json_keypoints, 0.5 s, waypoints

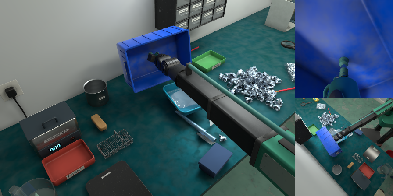R 888 558 194, 81 54 -23, -40 22 -89, 0. Camera -62 425 798, 73 12 -68, 13 -99 -4
{"arm": {"points": [791.4, 492.8, 221.7, 892.5, 555.4, 202.7, 884.4, 559.8, 184.9]}}

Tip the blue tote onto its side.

{"arm": {"points": [809.2, 504.8, 194.7, 908.9, 572.3, 197.9, 903.4, 578.3, 179.7]}}
